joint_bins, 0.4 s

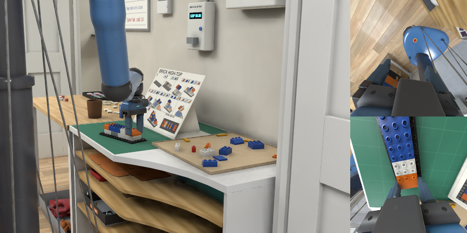R joints -21 16 81 0 -97 -50, 504 -52 43, 1 0 -100, 94 -33 1, 46. L joints 10 -48 143 0 -100 -10, 132 225 100, -8 -1 -100, 0 -100 1, 94. Torso joints 697. Base. Camera -1000 -957 451, 88 42 -19, 43 -90 1

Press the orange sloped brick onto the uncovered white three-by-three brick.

129 127 137 129 121 128 99 128 127 129 128 129 128 255 128 128 128 128
